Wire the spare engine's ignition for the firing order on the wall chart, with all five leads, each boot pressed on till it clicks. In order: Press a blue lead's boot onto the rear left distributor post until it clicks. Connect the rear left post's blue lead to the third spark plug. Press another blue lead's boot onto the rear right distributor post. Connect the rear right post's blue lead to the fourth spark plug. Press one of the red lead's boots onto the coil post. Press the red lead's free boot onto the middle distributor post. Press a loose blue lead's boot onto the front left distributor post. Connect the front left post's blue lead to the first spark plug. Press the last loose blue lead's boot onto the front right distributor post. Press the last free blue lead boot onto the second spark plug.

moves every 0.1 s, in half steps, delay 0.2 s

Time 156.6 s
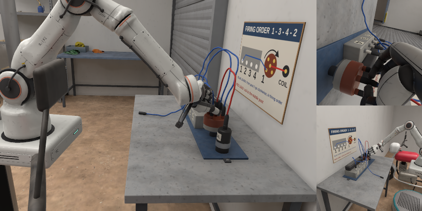C519 R562585481582548531465500594009t523545654i525588656m509563593r486560581l468559574e443484441

R482490492t501498500i500502500m500500503r500498505l500500502
R464482486499498498500m500501503l500500503
R447474487491492495500r500500503
R435472494481482490500r500501502
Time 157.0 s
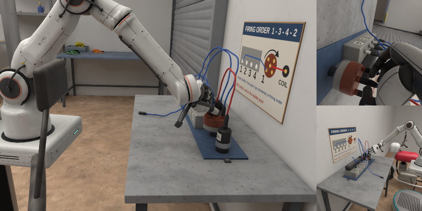C519 R561584480582548531465500594012t524543654i525591657m509561603r486556589l469556582e442483441

R434478512468468485500r500501502
R439486526458458480500
R444490533454454477500
R444492533454452477500
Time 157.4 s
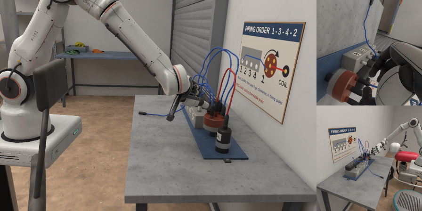C519 R548579480582546536453515587014t525542655i525592657m509562605r486557593l469556584e432476441

R444494531452452478500
R447494530452452478500
R452492530454452476500
R455492527456452477500
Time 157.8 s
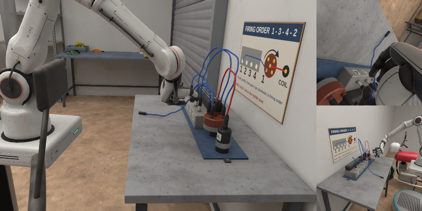C519 R536578488575546547434551555014t525542655i525592657m509562605r486557593l469556584e422471446

R457492528455452475500
R464490527456452470500
R467490530458452470500
R470490532460454469500
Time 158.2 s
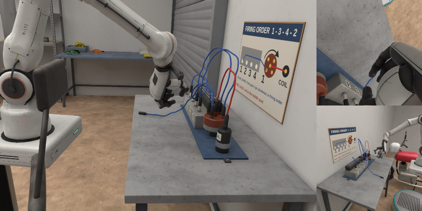C519 R525576494565550557435576509014t525542655i525592657m509562605r486557593l469556584e412467450

R472490537462454465500
R475490545465452462500
R477492550467452461500
R477496556471452460500
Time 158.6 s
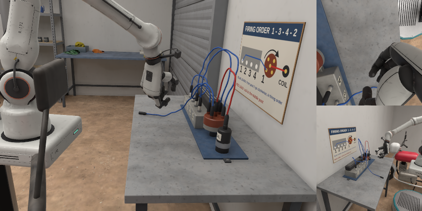C519 R518575502556553564461585464014t525542655i525592657m509562605r486557593l469556584e403465452

R478504565477452458500
R478510569481450458500
R478518574486448458500
R480524575490448459500
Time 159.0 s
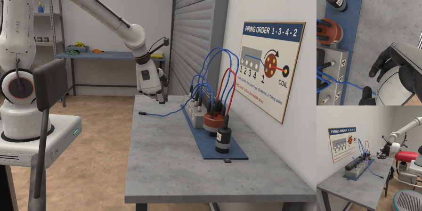C519 R513574516547552572506579439014t525542655i525592657m509562605r486557593l469556584e396464452

R480532575494446459500
R481534572497446460500
R487532565498444462500
R489530565498442462500
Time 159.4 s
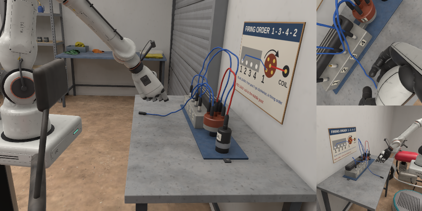C519 R508579533530547583553564445014t525542655i525592657m509562605r486557593l469556584e400465455

R487528559499440464500
R484524552497440467500
R479522545496440469500
R476522538496438469500
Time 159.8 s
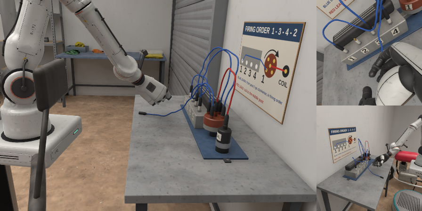C519 R504586549504544590587543475014t525542655i525592657m509562605r486557593l469556584e412469463

R473522528494438470500
R471524518494440470500
R469528508492438469500
R469530497490438470500
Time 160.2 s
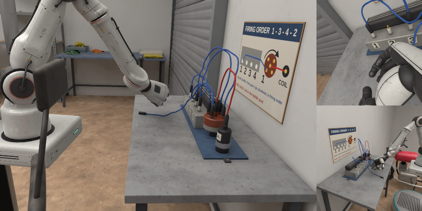C519 R497592558473551582596521518014t525542655i525592657m509562605r486557594l469556584e425475467

R471532488488438470500
R475534480486440471500
R482538471484442472500
R488536464483446474500
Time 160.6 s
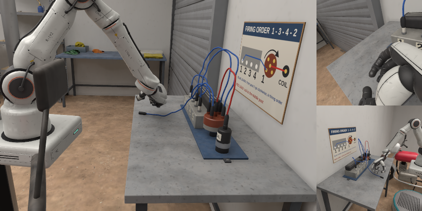C519 R488599557453565560580503560014t525542655i525592657m509562605r486557594l469556584e434480469

R497532465485454478500
R501526471488464481500
R503522481492476486500
R504514488494486491500
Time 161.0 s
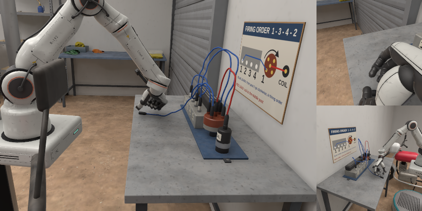C519 R485608549448580530550499587014t525542655i525592657m509562605r486557594l469556584e440485470

R501508493496494495500
R499500498499498498500
hold
hold
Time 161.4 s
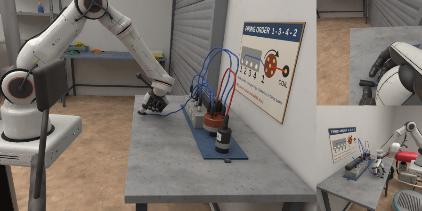C519 R486613545451585520538500592014t525542655i525592657m509562605r486557594l469556584e442487471

R499498498
R498500501
R498504505500498500500
R496504506
R496504506500498500500
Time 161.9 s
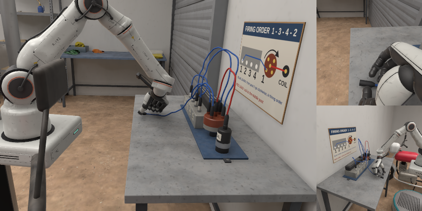C519 R486613546451585520538500593014t525542655i525592657m509562605r486557594l469556584e442487471

R497506503
R498508501
R499508498
R499508498
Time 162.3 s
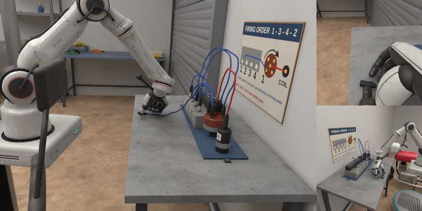C519 R485615547451585519537500593014t525542655i525592657m509562605r486557594l469556584e443488473

R499510498
R497510499
R497508499
R497508499
